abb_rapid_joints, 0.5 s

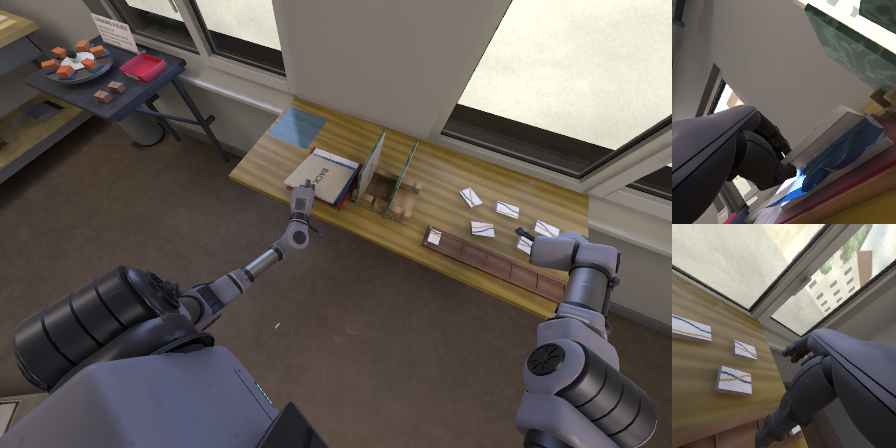R joints 70 3 8 137 33 -136, 806 -288 150, 24 -27 -93, 88 -34 32, 96, tips 15 -12 123, 26 105 124, 5 106 125, -16 106 122, -40 102 103. L joints -12 17 81 -100 -39 115, 485 438 86, 59 55 -59, -54 -26 -80, 7, tips 15 -34 125, 21 -55 125, 5 -55 123, -12 -43 56, -28 -40 51. Torso joints 526. Base. Camera 205 42 797, 31 29 -91, 68 -73 0
T_ROB_R: MoveAbsJ [69.7,3.2,8.2,136.8,32.6,-135.7], vmax, fine, tool0;
T_ROB_R: g_MoveTo 96.0;
T_ROB_R: Set_thumb [15.0,-12.1,123.1];
T_ROB_R: Set_index [25.9,105.4,124.4];
T_ROB_R: Set_middle [5.0,106.3,125.3];
T_ROB_R: Set_ring [-16.1,106.2,121.7];
T_ROB_R: Set_little [-39.7,102.0,103.2];
T_ROB_L: MoveAbsJ [-11.6,16.7,81.3,-100.2,-39.2,115.1], vmax, fine, tool0;
T_ROB_L: g_MoveTo 6.6;
T_ROB_L: Set_thumb [15.1,-33.6,124.8];
T_ROB_L: Set_index [21.1,-55.0,124.6];
T_ROB_L: Set_middle [5.0,-55.5,123.4];
T_ROB_L: Set_ring [-11.8,-42.9,55.7];
T_ROB_L: Set_little [-27.8,-40.4,50.7];
Set_torso [525.9];
Set_base [0.0,0.0,0.0];

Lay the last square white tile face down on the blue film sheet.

T_ROB_R: MoveAbsJ [69.4,3.2,8.9,137.2,32.9,-136.1], vmax, fine, tool0;
T_ROB_L: MoveAbsJ [-10.5,15.9,74.3,-105.4,-39.7,125.9], vmax, fine, tool0;
T_ROB_L: g_MoveTo 1.0;
T_ROB_L: Set_thumb [15.1,-32.0,124.5];
T_ROB_L: Set_index [21.2,-56.4,124.6];
T_ROB_L: Set_middle [5.0,-55.2,123.9];
T_ROB_L: Set_ring [-11.7,-43.0,55.7];
T_ROB_L: Set_little [-27.6,-40.4,50.6];
Set_base [0.2,-0.1,0.0];
